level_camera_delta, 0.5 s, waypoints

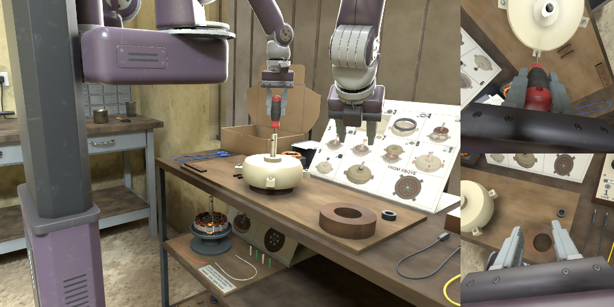R 268 132 703, 31 76 57, 89 -2 -46, 46. L 143 125 1051, -1 100 0, -99 0 15, 32. Base. Camera 352, 0 24 97, 100 -1 0

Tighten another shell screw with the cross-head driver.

R500500500 L497504503500629499491 B500500500
